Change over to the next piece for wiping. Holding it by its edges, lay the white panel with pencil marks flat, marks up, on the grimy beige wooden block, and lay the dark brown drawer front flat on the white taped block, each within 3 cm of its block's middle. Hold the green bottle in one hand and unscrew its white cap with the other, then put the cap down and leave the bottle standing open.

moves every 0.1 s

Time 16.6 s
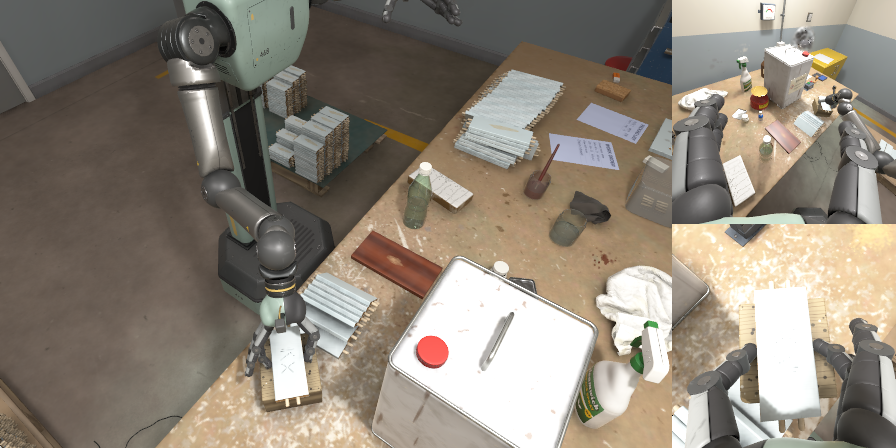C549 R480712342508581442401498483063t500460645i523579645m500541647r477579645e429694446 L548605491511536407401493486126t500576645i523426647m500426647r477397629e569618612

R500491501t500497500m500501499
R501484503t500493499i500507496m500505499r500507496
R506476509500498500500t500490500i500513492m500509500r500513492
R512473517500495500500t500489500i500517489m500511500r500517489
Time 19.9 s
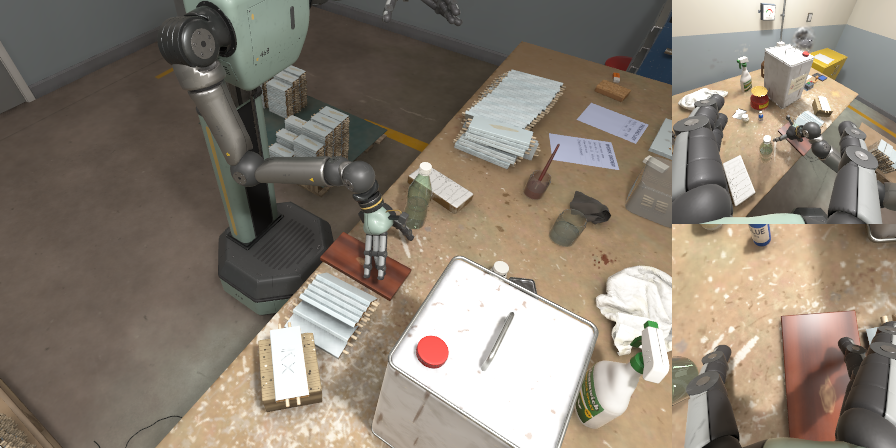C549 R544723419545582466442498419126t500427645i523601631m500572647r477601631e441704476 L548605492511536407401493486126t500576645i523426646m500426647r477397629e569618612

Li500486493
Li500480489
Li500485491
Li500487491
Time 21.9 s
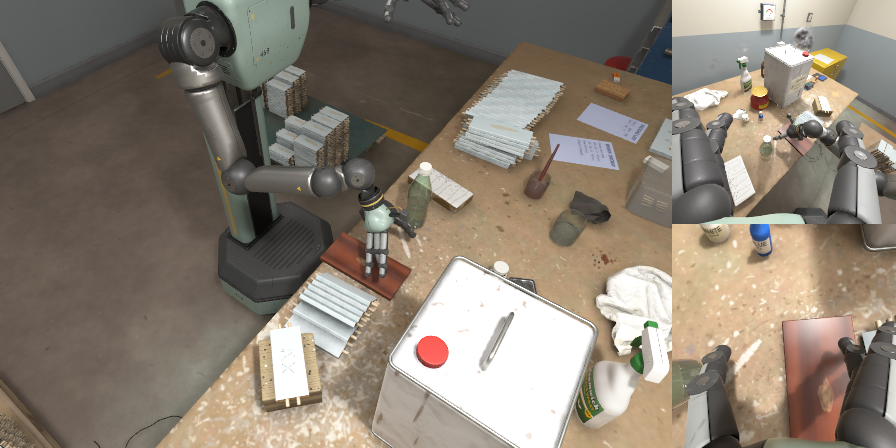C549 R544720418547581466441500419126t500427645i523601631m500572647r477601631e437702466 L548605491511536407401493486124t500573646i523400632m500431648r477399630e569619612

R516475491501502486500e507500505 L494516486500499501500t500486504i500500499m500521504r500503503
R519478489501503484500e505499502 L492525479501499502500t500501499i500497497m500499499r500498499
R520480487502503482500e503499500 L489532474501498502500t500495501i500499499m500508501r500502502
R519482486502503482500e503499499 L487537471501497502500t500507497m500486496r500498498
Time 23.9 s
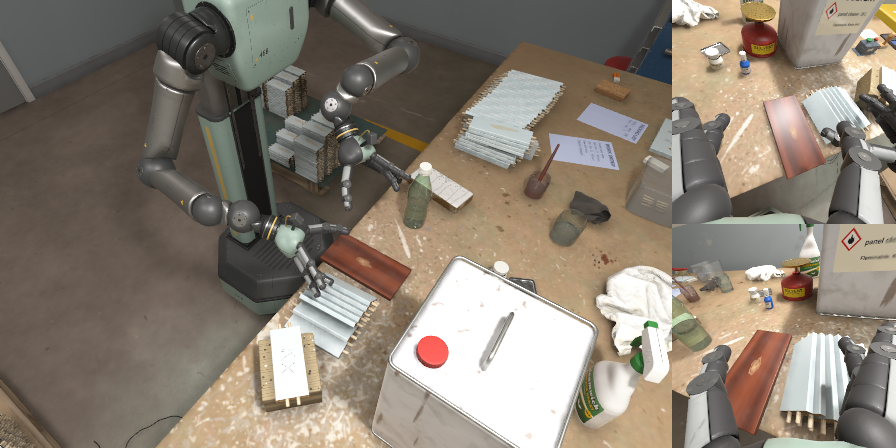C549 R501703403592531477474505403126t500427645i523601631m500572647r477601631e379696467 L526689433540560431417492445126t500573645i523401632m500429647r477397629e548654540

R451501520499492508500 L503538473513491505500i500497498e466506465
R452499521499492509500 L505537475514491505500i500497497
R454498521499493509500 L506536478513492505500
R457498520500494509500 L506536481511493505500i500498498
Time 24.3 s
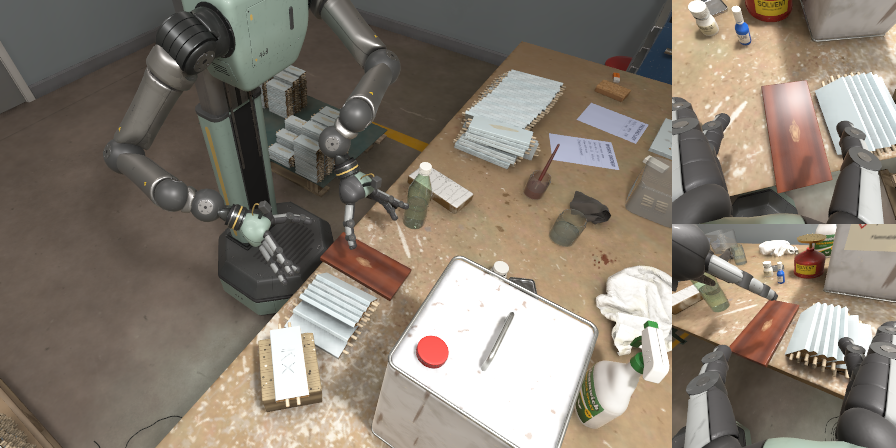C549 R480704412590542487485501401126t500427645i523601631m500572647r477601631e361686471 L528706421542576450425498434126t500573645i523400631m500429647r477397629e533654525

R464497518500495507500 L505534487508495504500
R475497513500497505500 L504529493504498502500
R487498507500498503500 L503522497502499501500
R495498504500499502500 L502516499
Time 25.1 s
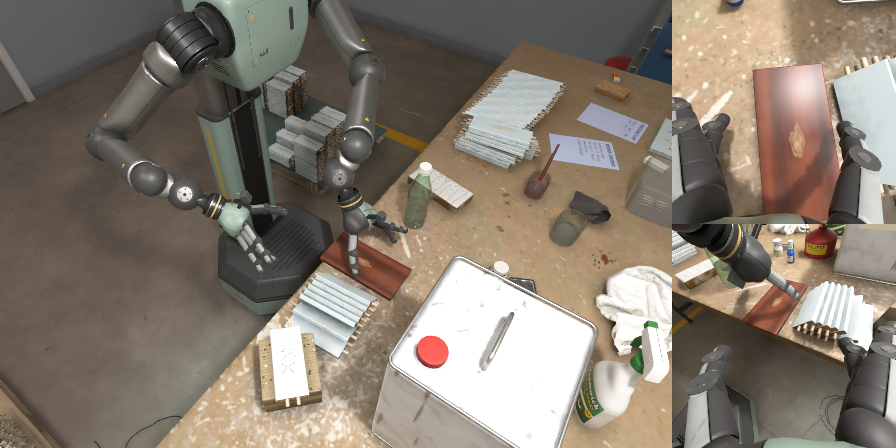C549 R468703417586550492490500400126t500427645i523601631m500572647r477601631e353679474 L529723417541582460429502430126t500573645i523399631m500429647r477397629e524654519

L500498502
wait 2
R500499502 L499498503
hold
R500499502
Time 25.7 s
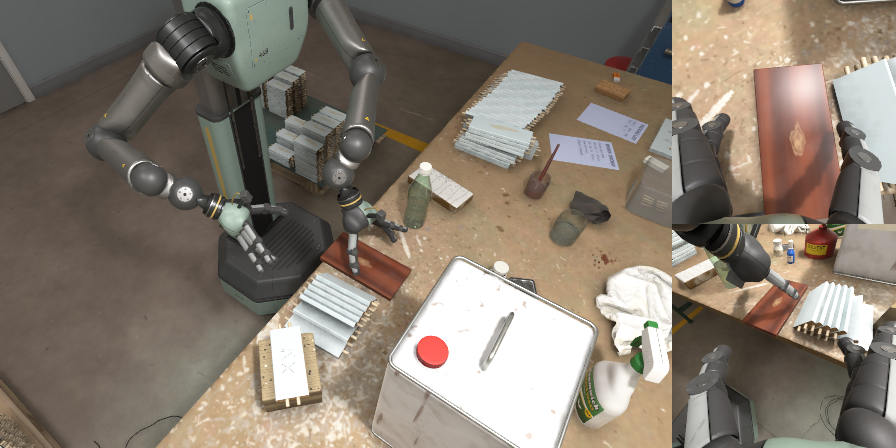C549 R468703417586550492490500400126t500427645i523601631m500572647r477601631e353679474 L529723417542582460429502430126t500573645i523399631m500429647r477397629e524654519

R500499502 L500499502
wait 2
Ri500499501r500499501
Rt500499500i500491507m500501500r500491507
Rt500498500i500480513m500502500r500480513
Ri500480512m500502500r500480512
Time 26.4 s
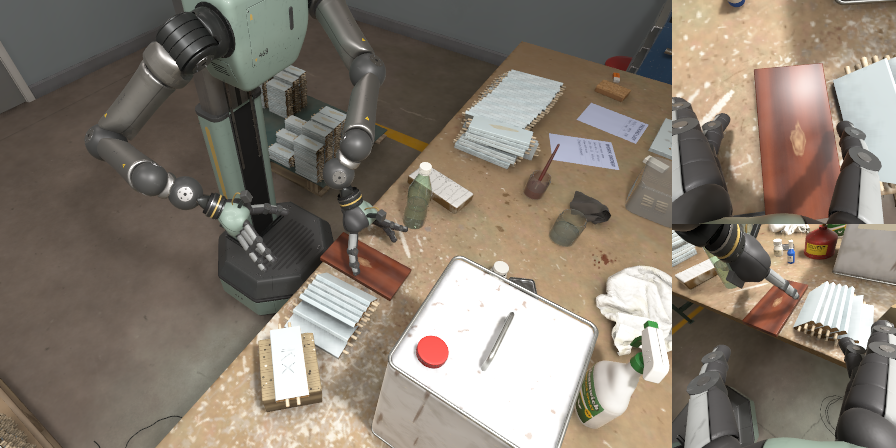C549 R469703418586550492490500400126t500426645i523592638m500573647r477592637e353679474 L529723417541582460429502430126t500573645i523399631m500429647r477397629e524654519

Ri500482509r500482509
hold
hold
hold
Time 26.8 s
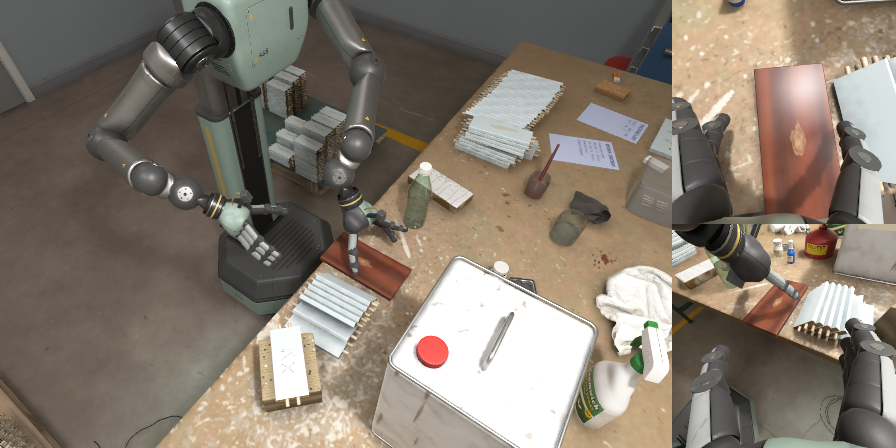C549 R469703418586550492490500400126t500425645i523575646m500574647r477575646e353679474 L529723417541582460429502430126t500573645i523399631m500429647r477397629e524654519

hold
L498499502
L496500502
L495502502500501500500
L495502501
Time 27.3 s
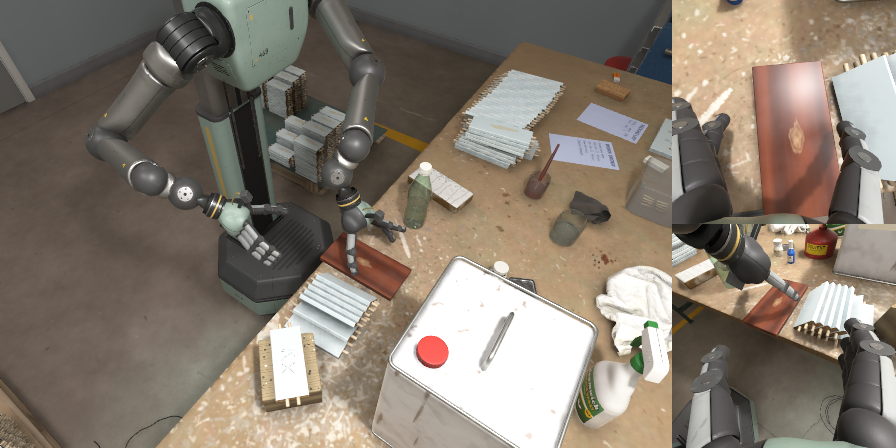C549 R469703418586550492490500400126t500424645i523575646m500574647r477575646e353679474 L528723417541582460429502430126t500573645i523399631m500429647r477397629e524654519

L495502502
L495502502
L495502502
L495501501500501500500
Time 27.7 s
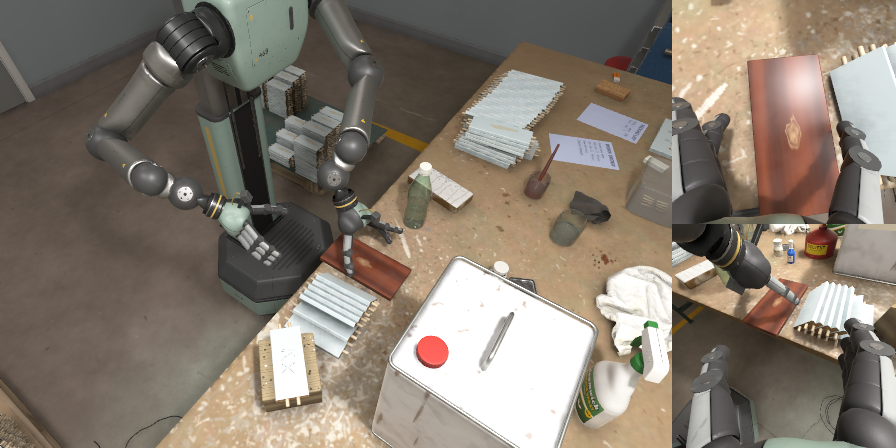C549 R469703418586550492490500400126t500424645i523575646m500574647r477575646e353679474 L526725418541582460428502430126t500573645i523399631m500429647r477397629e523655519

L495501502
L495502502
L496503502
L497503501499501500500
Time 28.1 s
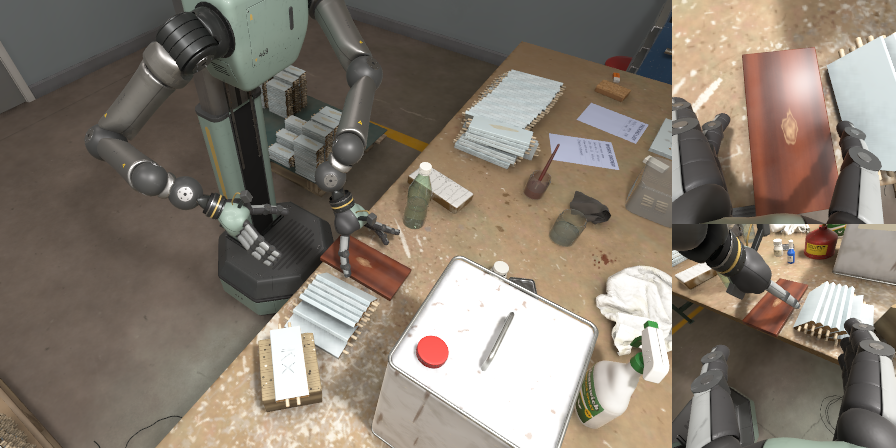C549 R469703418586550492490500400126t500424645i523575646m500574647r477575646e353679474 L524726418541582460428502431126t500573645i523399631m500429647r477397629e522656519

L498503501
L499504502
L499504502
L499504501
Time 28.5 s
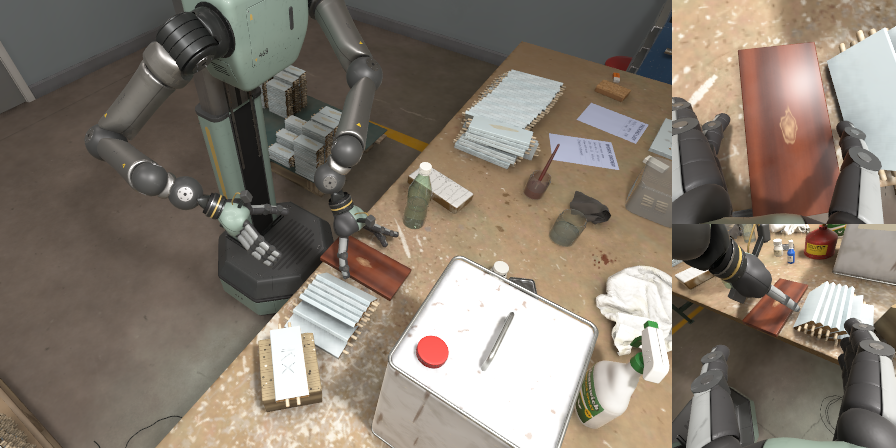C549 R469703418586550492490500400126t500424645i523575646m500574647r477575646e353679474 L523728418540582459427502432126t500573645i523399631m500429647r477397629e522657519

L500504501
L500504502
L500504502
L500504502
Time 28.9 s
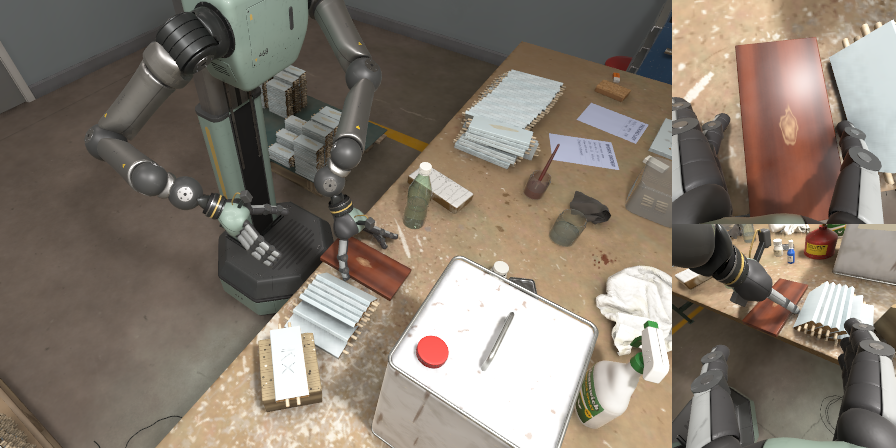C549 R469703418586550492490500400126t500424645i523575646m500574647r477575646e353679474 L523730418540582459427502432126t500573645i523399631m500429647r477397629e522657519

L499502501
hold
hold
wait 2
L501500502t500498500i500498498m500503500
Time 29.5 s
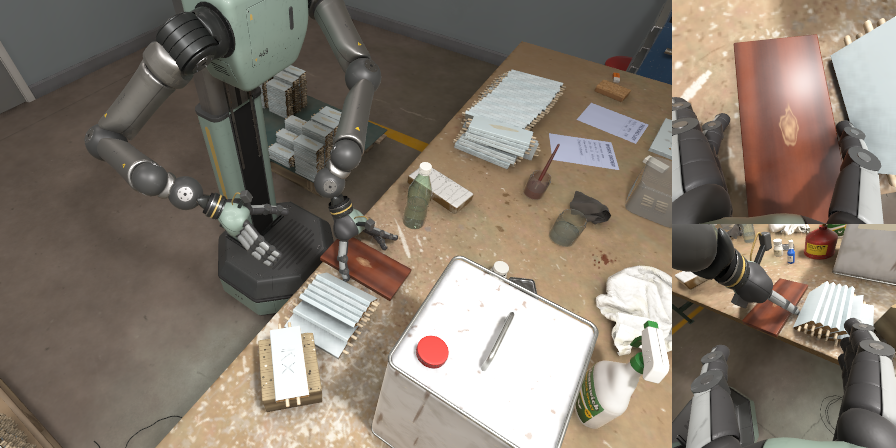C549 R469703418586550492490500400126t500424645i523575646m500574647r477575646e353679474 L523731418540582459427501432126t500572645i523399631m500429647r477397629e521657519

L501501502500500501500t500494500m500507500
L501501502t500492500m500509500
Lt500502500i500498498m500510500
Lt500501500m500501500
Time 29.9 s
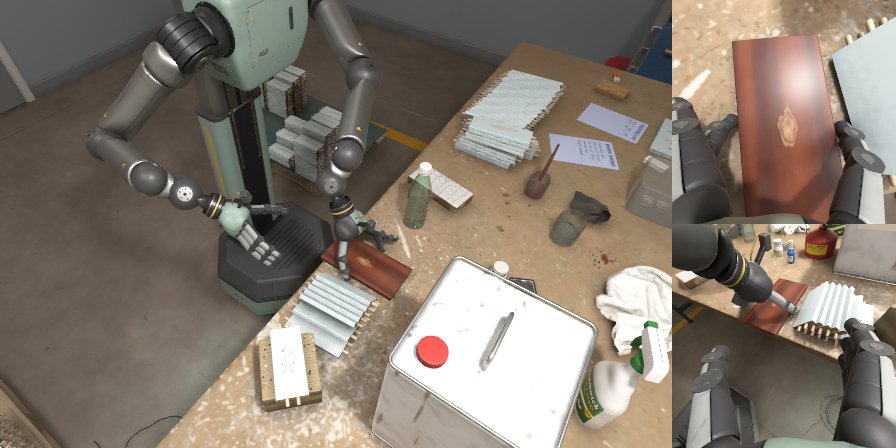C549 R468703418586550492490500400126t500424645i523575646m500574647r477575646e353679474 L523732418539582459427501432113t500570645i523400631m500440647r477397629e522657519

Lt500491503i500499499m500512503r500503502
Lt500472503i500502501m500536500r500505504
Lt500457501i500504504m500557491r500506505
Lt500458500i500506504m500558489r500506505
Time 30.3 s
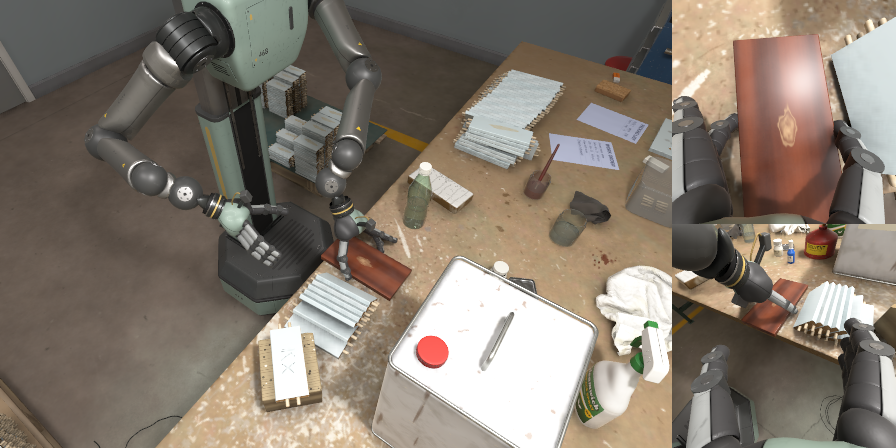C549 R468703418586550492490500400126t500424645i523575646m500574647r477575646e353679474 L523731418539582458427500432106t500565646i523404635m500442648r477403633e522657519

Li500505504m500559488r500506505
Li500507504r500507505
Li500507504r500507504
L501499502i500503502r500507504
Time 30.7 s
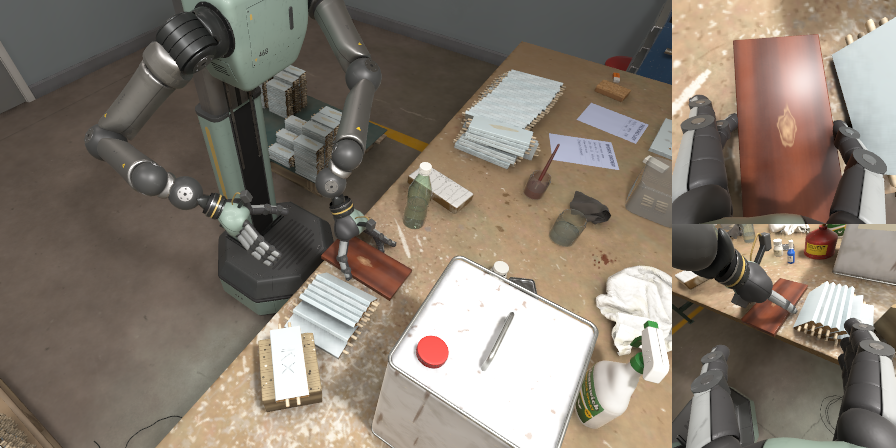C549 R469703418586550492490500400126t500424645i523575646m500574647r477575646e353679474 L523731418540582459427501432105t500565646i523415642m500442648r477407637e522657519

L500492502e499501500
L499484503500500499500i500496497m500560488r500507504
L493476511498501497500m500559488r500506504
L488472522496501494500m500559489r500506503
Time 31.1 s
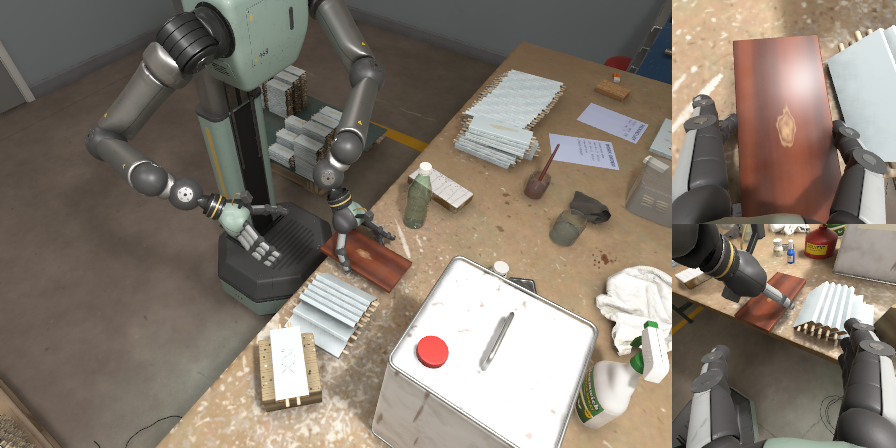C549 R469703417586550492490500400126t500424645i523575646m500574647r477575646e353679474 L522725421542580457427502432105t500564646i523416643m500441648r477415641e524658521

R500499502 L483481537493502491500r500505503
R500499502 L480492547491502489500r500506503e520525530
L483499553492502491500e517528533
L488500554493502494500e516527536
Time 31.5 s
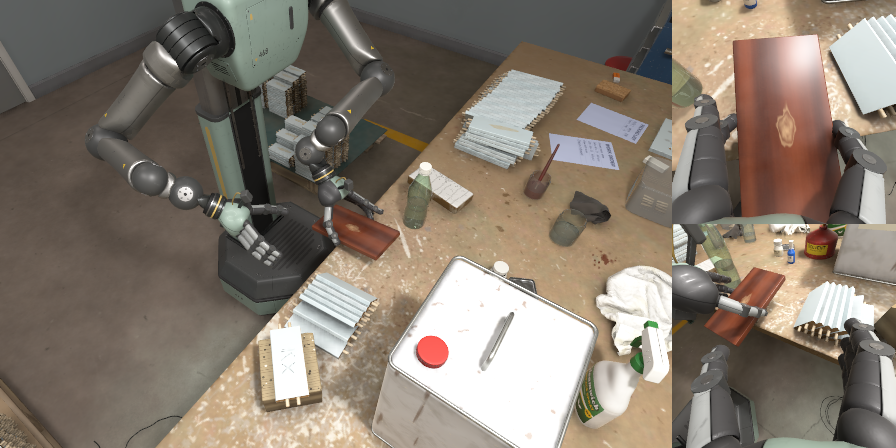C549 R469703418586550492490500400126t500424645i523575646m500574647r477575646e353679474 L515721441550568447425504434105t500564646i523416643m500441648r477421644e533667533

L494498556494502496500e516527542
L500496556495501497500e515526546
L506494555496501499500e514523550
L511492553497501500500e517516553
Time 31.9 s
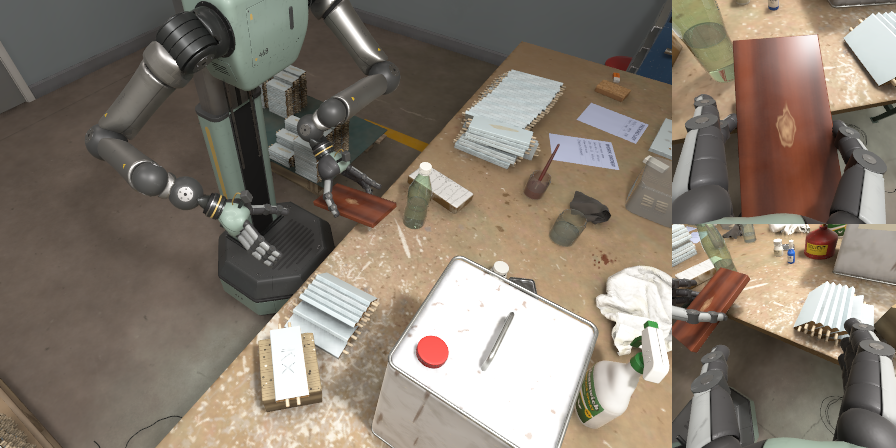C549 R469703418586550492490500400126t500424645i523575646m500574647r477575646e353679474 L516719464551563441423501436105t500564646i523416643m500441648r477421644e540678553

L516491553498500501500e518510556
L520490551499499503500m500560488r500501501
L524490548500499503500
L529490545501500503500
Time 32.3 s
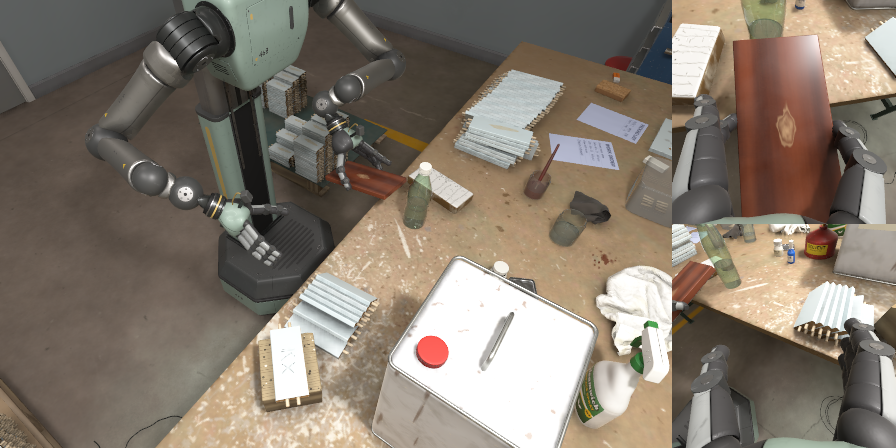C549 R469703418586550492491500400126t500424645i523575646m500574647r477575646e353679474 L526715486548564440424498436105t500564646i523416643m500441648r477422645e548681578

L535489541502500504500
L540488535503500505500
L545489528504500504500
L549489520505500504500
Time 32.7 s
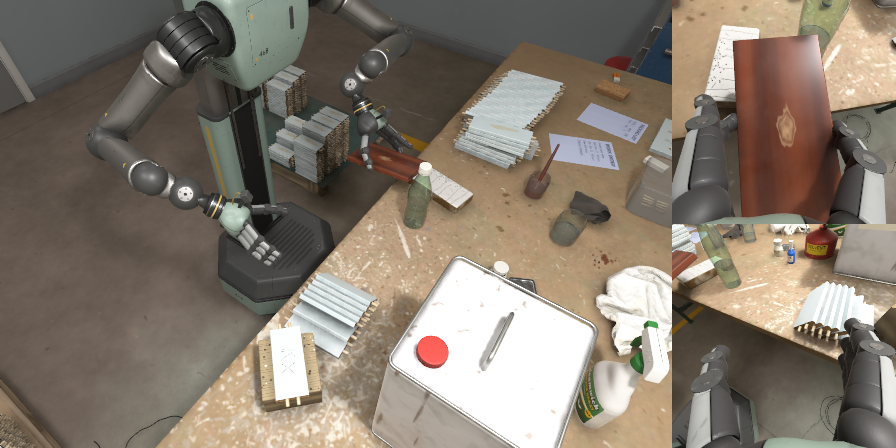C549 R469703418586550492490500400126t500424645i523575646m500574647r477575646e353679474 L541711498544569443423496436105t500564646i523416643m500441648r477422645e555671600

L553491510506501504500
L554492500507502503500
L554493491507503503500
L551496486506503503500
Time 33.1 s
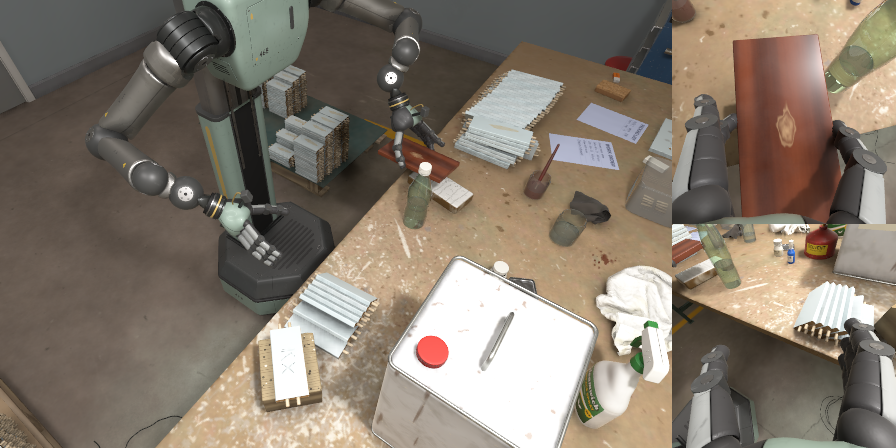C549 R469703418586550492490500400126t500424645i523575646m500574647r477575646e353679474 L567708498538578450421499438105t500564646i523416643m500441648r477422645e561660605

L545502484506503502500e509489487
L538507484505503501500e508490485
L529513488503503500500e503496488
L520517492502502500500
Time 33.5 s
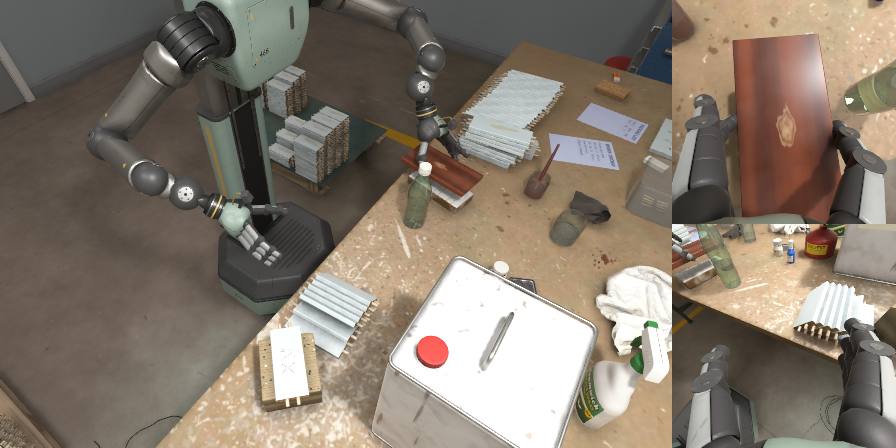C549 R469703418586550492490500400126t500424645i523575646m500574647r477575646e353679474 L583713491534582454418501442105t500564646i523416643m500441648r477422645e564656599

L511515496501501499500
L506510498501501499500
L502504500
hold
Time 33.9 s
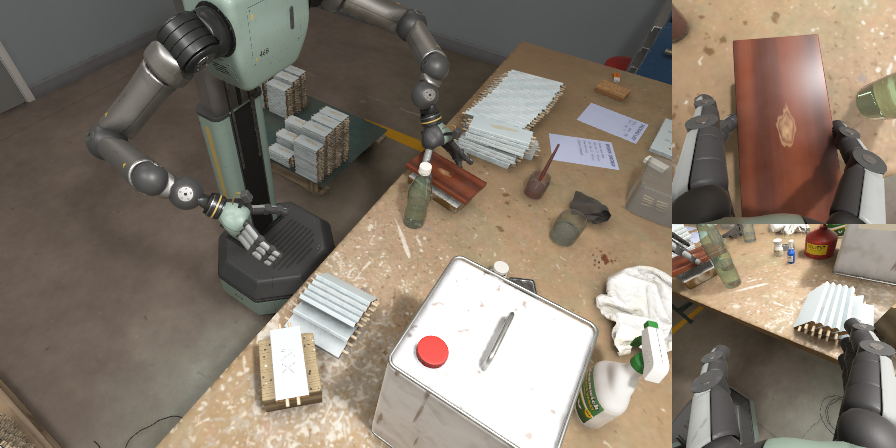C549 R469703418586550492490500400126t500424645i523575646m500574647r477575646e353679474 L585717490534582454418503443105t500564646i523416643m500441648r477422645e563658598

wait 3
L499499501
L499499500
hold
hold
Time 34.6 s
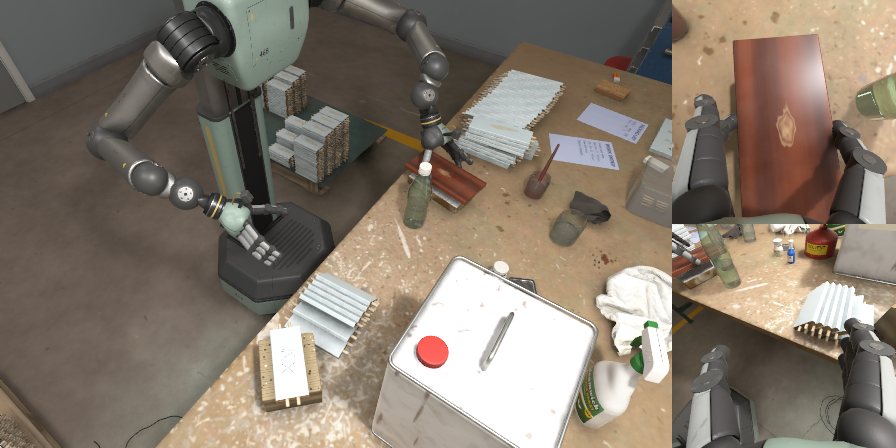C549 R469703418586550492490500400126t500424645i523575646m500574647r477575646e353679474 L585717490534582454418503443105t500564646i523416643m500441648r477422645e563658598

hold
L499500501
L499502501499500501500
L499504501
L500503501499500500500
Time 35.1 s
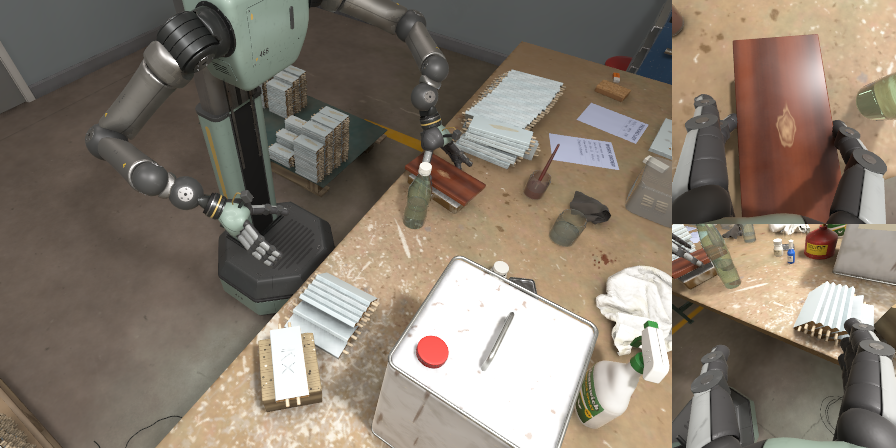C549 R469703418586550492490500400126t500424645i523575646m500574647r477575646e353679474 L585719490533582454418501443105t500564646i523416643m500441648r477422645e563658598

L500504501
L500504501
L499504501
L499503501
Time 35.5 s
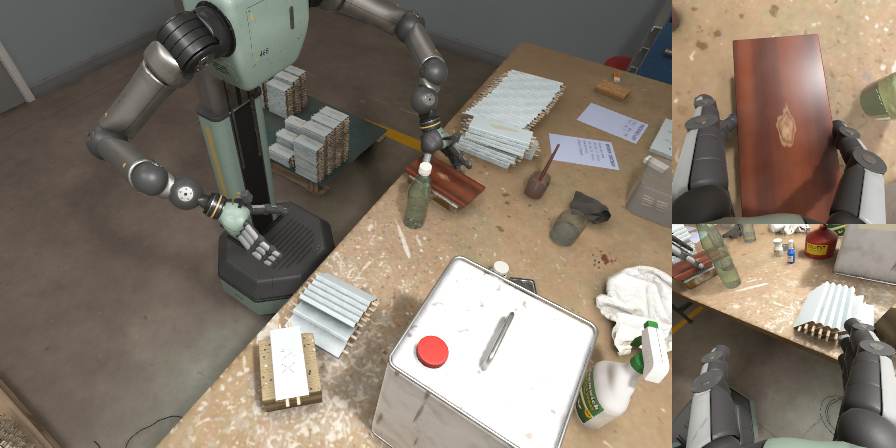C549 R469703418586550492490500400126t500424645i523575646m500574647r477575646e353679474 L585721489534582453418501443105t500564646i523416643m500441648r477422645e563659599

L499504501
L499504501
L499504501
L499504501
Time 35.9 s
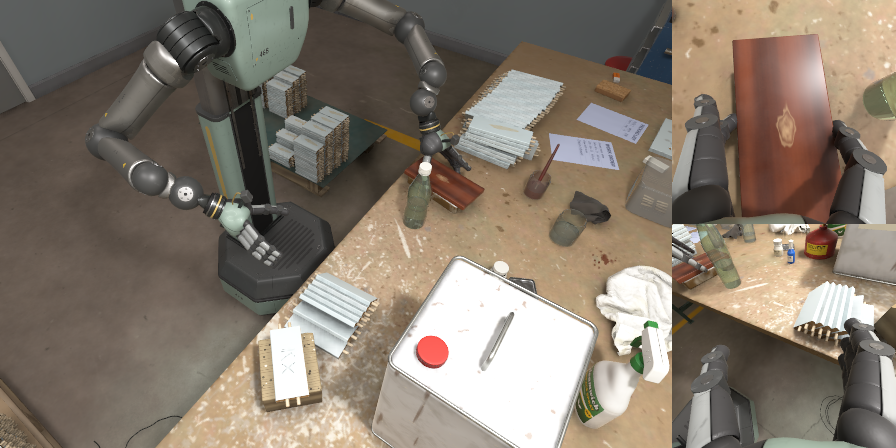C549 R469703418586550492490500400126t500424645i523575646m500574647r477575646e353679474 L585723489534582453418501443105t500564646i523416643m500441648r477422645e562660599

L499505501
L500498501
hold
hold
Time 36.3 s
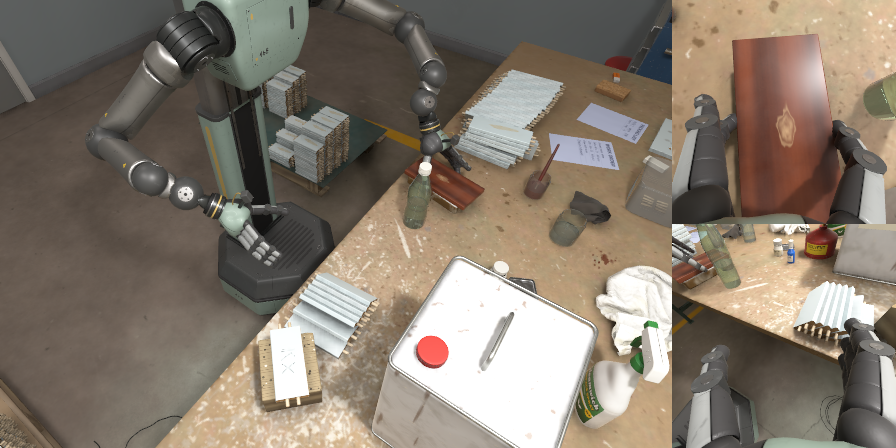C549 R469703418586550492490500400126t500424645i523575646m500574647r477575646e353679474 L585723489534582453418501443105t500564646i523416643m500441648r477422645e562660599

hold
hold
hold
R506500506500500499500t500503500i500496500m500496500r500496500 Lt500481502i500497498m500532499
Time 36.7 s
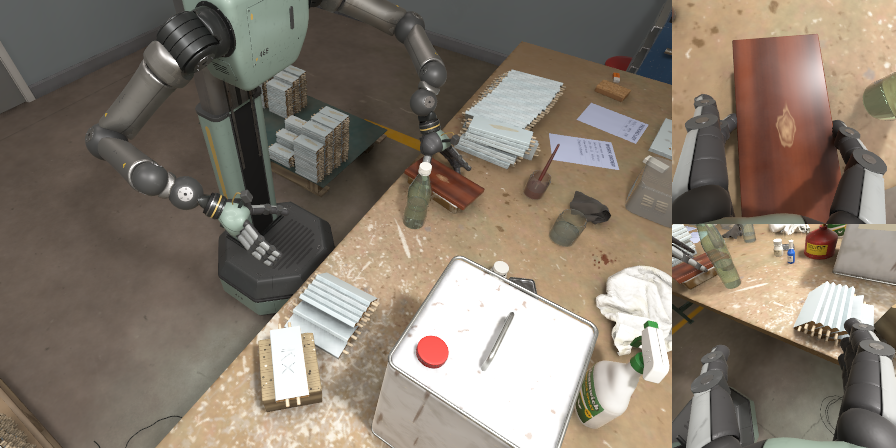C549 R469703418586550492490500400126t500425645i523574646m500574647r477574646e353679474 L585723489534582453418501443105t500564646i523416643m500441648r477422645e562660599

R514501511500500498500t500507500i500492500m500493500r500492500 Lt500499500i500499500m500500501
R525502518499500497500t500510500i500490500m500491500r500490500 Lt500501500m500499500
R534503524499500496500t500506501i500499500m500499500r500499500 L499498501
R540504529500500495500t500514503i500493502m500494502r500493502 Lt500501500m500501500
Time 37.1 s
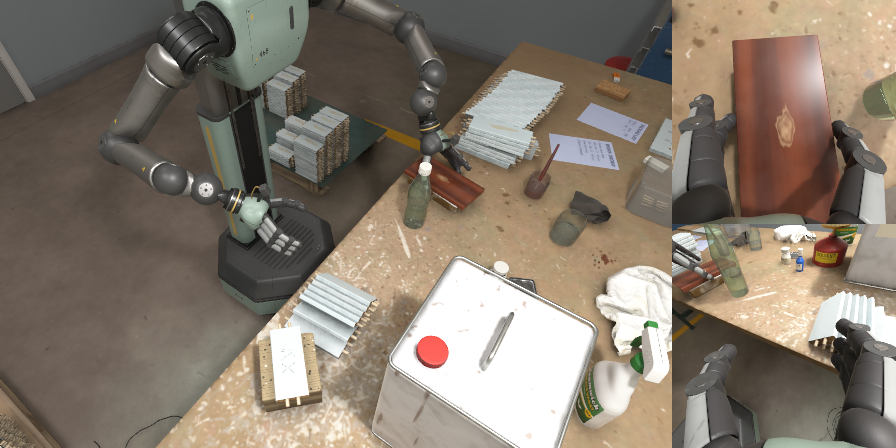C549 R482705426589545491490500400115t500434646i523567647m500567647r477567647e358685476 L585722489534582453418501443110t500566645i523416643m500438647r477422645e562660599

R542504530500499495500t500498500i500497500m500498500r500497500 L500497501t500501500m500500501r500498499
R544505531499499494500t500500498m500497499 L500492501t500505500i500496497m500495500r500494497
R545505532499499494500t500499498 L499485501500501500500t500510500i500489493m500490500r500486492
R544505532499500495500t500507501i500497501m500498501r500497501 L497474501501502501500t500507500i500489493m500491499r500486492
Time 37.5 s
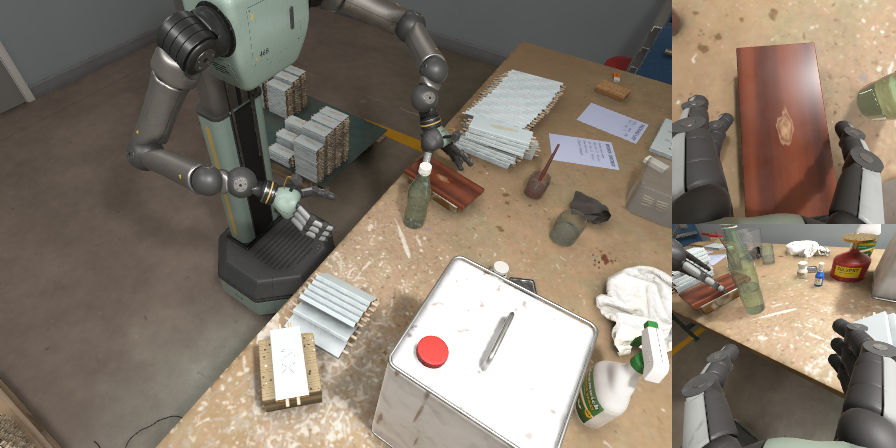C549 R499707438592539492492500400109t500436646i523562647m500563647r477562647e370695482 L585719489533582453417501444121t500571645i523412640m500432648r477416642e563659598

R543505531500500495500t500523502i500488502m500489502r500488502 L494463501503505503500i500489492r500487491
R543505531500499494500t500499500i500501500m500501500r500501500 L488458499505509505500i500493494r500488491e512472484
R544505530499499494500t500506500i500497500m500496500r500497500 L482458498508511508500i500493494r500491493e516458480
R545506528499500495500t500489497i500506498m500505498r500506498 L476460495510511509500i500493494r500494495e515450472
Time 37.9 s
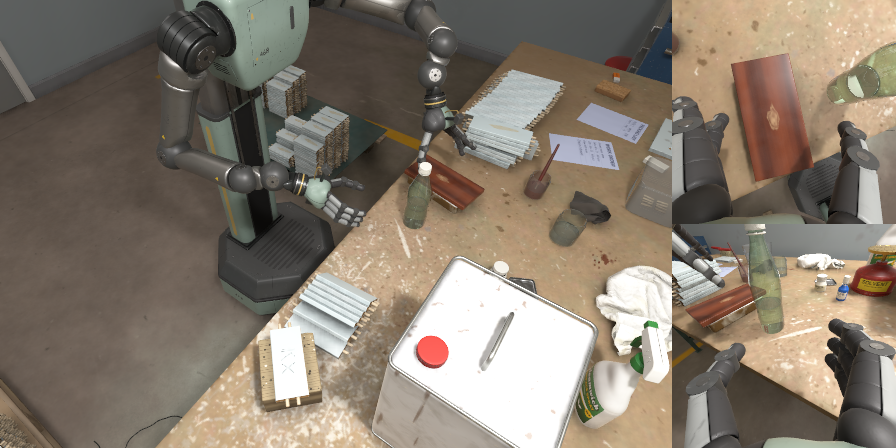C549 R521709452595530493492500400096t500444647i523558648m500558648r477558648e386704493 L579701489520588457411498455126t500574645i523402633m500428647r477400631e568647593

R545506524500500496500 L474463492511509510500e511447465
R543508516500500497500 L471464487513507511500i500497497e506443458
R537508508500500498500e521507504 L470466484514504510500r500499499e499443451
R528506503t500498500e527504500 L470465479515502509500e491441443
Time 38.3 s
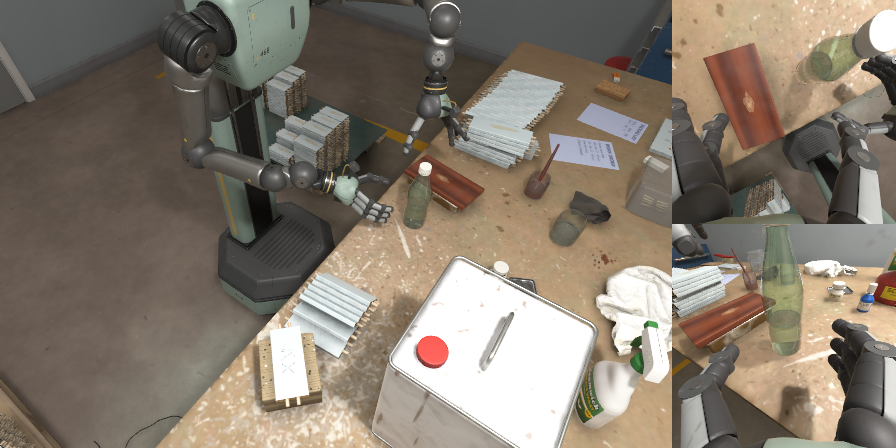C549 R538712458596526492492500400107t500437645i523562646m500562646r477562646e401708498 L568688484505595470408493462126t500574645i523398630m500428647r477398629e571623576

R517504500t500499500 L471467476516501508500e481441439
R507502500 L476468472517502505500e468440434
L481468469516504503500e454441429
L491471467512508500500e447453434
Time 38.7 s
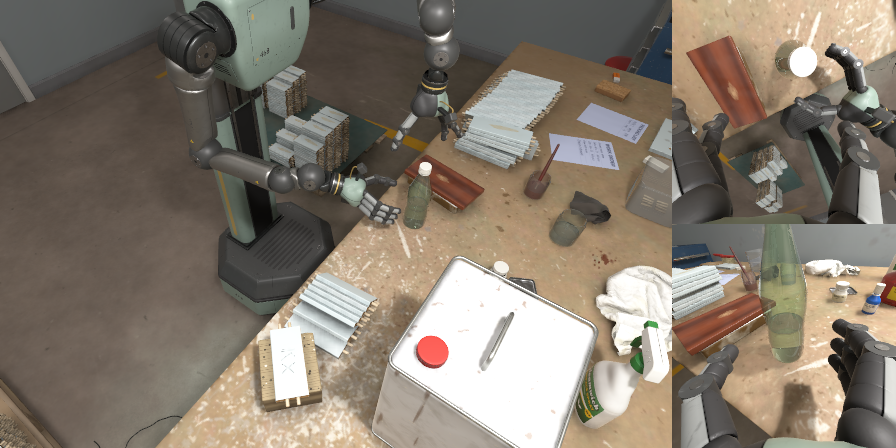C549 R543713458596526493492500400109t500436645i523562646m500562646r477562646e406709499 L558674471495600497407495465126t500574645i523397629m500428647r477398629e557597549

L500475467508512498500e445469442
R500499501 L506484473502513497500e458484459
L508494480499512497500e474494477
L507501490498509498500e487499488
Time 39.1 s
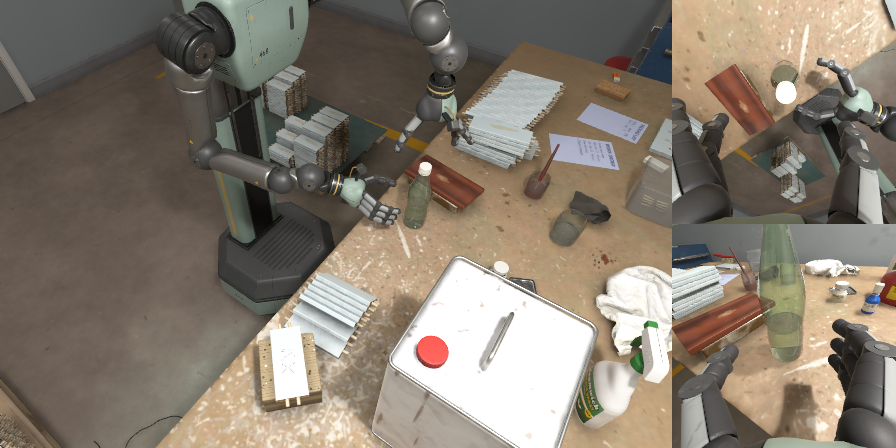C549 R543713458596526493492500400109t500436645i523562646m500562646r477562646e406708499 L560669460499600501402500482126t500574645i523397629m500428647r477398629e539588531

R500499502 L505502494498506499500e493500494
hold
L499499500499501500500
L499500501
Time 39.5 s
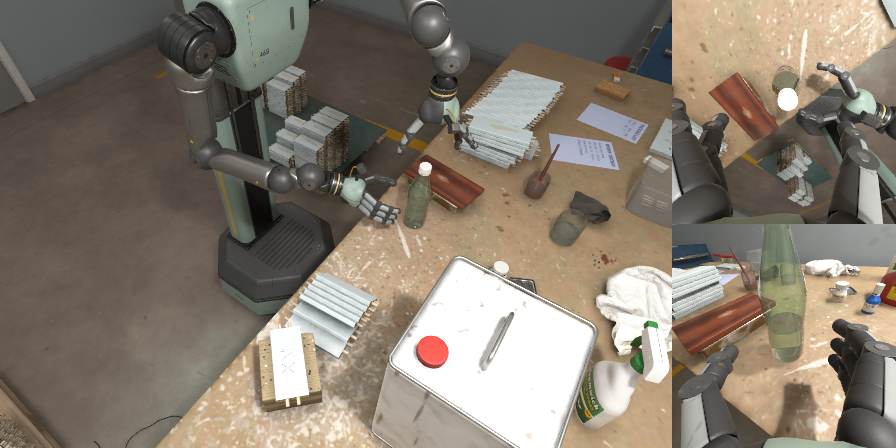C549 R543713458596526493492500400109t500436645i523562646m500562646r477562646e406709499 L561669459500600500401500486126t500574645i523397629m500428647r477398629e538588530

hold
hold
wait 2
L499500503
hold
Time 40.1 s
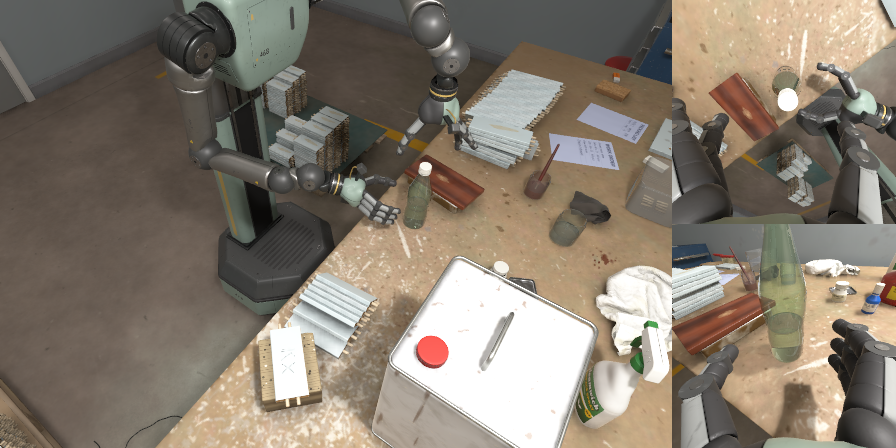C549 R543713458596526493492500400109t500436645i523562646m500562646r477562646e406709499 L561669459499600500401499486126t500574645i523397629m500428647r477398629e538588530

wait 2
Li500501501
Lt500501500i500508507m500499500
Li500518513
Lt500501500i500524515m500499500
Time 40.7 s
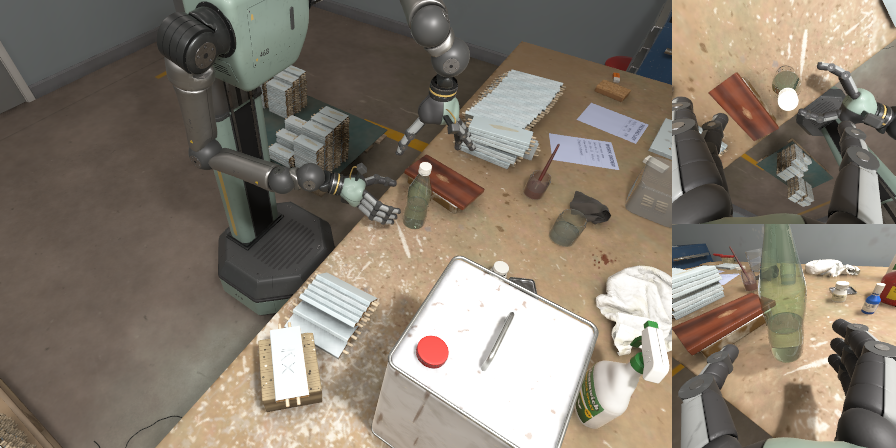C549 R543713458596526493492500400109t500436645i523562646m500562646r477562646e406709499 L561670459499600500401499486126t500575645i523405635m500427647r477398629e538588531

Li500521511
hold
hold
hold
hold
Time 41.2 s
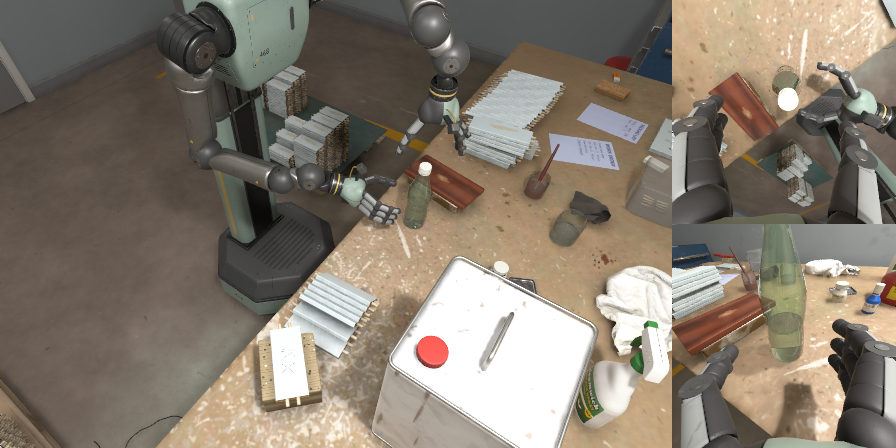C549 R543713458596526493492500400109t500436645i523562646m500562646r477562646e406709499 L561670459499600500401499486126t500576645i523425646m500426647r477398629e538588531

R507501500t500504500i500496500m500496500r500496500 L499500501t500496500i500505500m500503500
R514503499t500506500i500494500m500494500r500494500 L499501501t500493500i500508500m500507500
R522505499500500499500 L500502501t500490500i500510500m500510500e497498498
R525506499i500494500m500494500r500494500 Lt500490500i500510500m500510500e497496499
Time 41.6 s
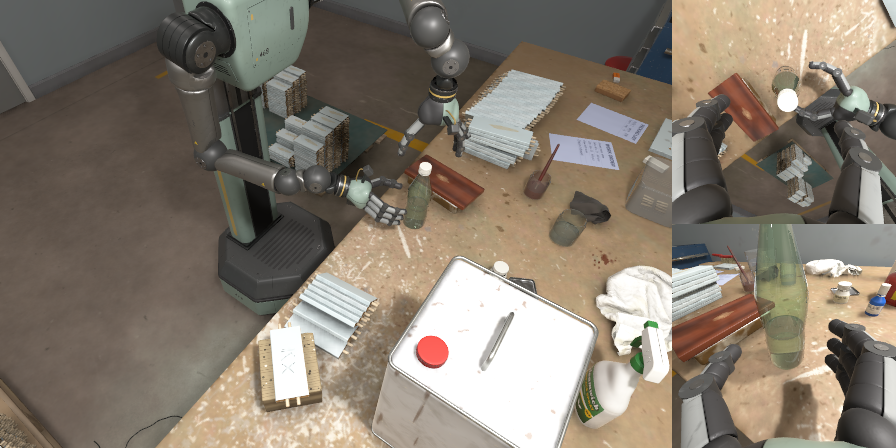C549 R549715457596526493492500400099t500440645i523557646m500557646r477557646e411709497 L561670459499600500401499486118t500569645i523434647m500433647r477398629e538587530

R523505499t500502500i500495500m500495500r500495500 L499500502t500491499i500510500m500510499
R519504500t500502500m500496500 Lt500492499i500510500m500510499
R514503500t500503500 L499500502t500494500i500511500m500510500
R509501500t500504500 Lt500494500i500511500m500511500
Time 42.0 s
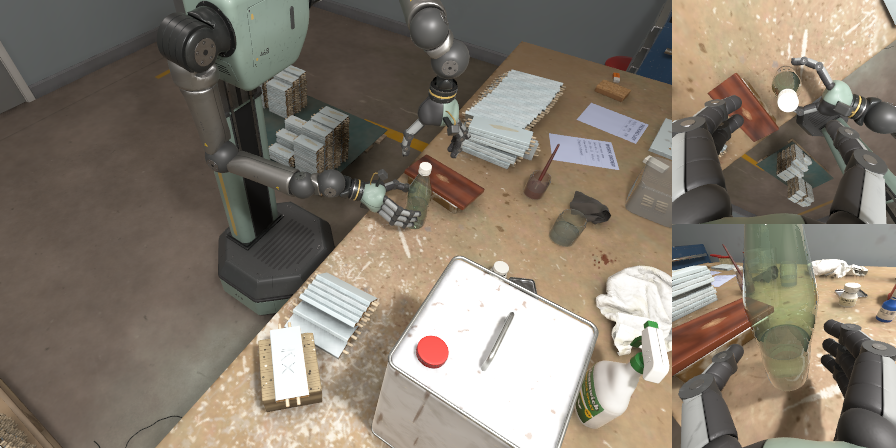C549 R557717456596525493492500400092t500443645i523553646m500553646r477553646e419709496 L561671459499600500401499486095t500559645i523446647m500446646r477398629e538586531

Ri500498500m500498500r500498500 Lt500493500i500511500m500511500
R501499501t500509501i500494501m500494501r500494501 Lt500492500i500511500m500512500
Rt500502500i500500501m500500501r500500501 Lt500491500i500512500m500511500
Ri500501500m500501500r500501500 Lt500491500i500512500m500512500
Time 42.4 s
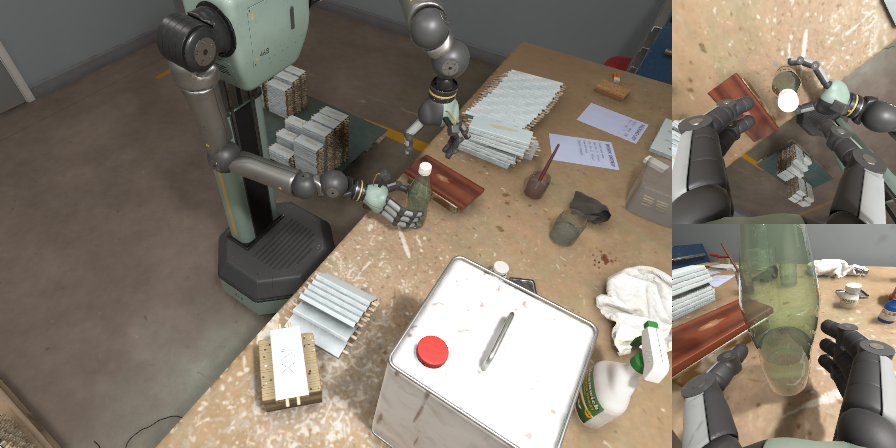C549 R559717456596525493492500400084t500448645i523549647m500550647r477549647e420709495 L561671459499600500401499486074t500552645i523460647m500460647r477398629e538586531

Lt500490500i500511500m500511500
Lt500490500i500505500m500505500
Ri500501500r500501500 Lt500490500i500504500m500504500
Lt500490500
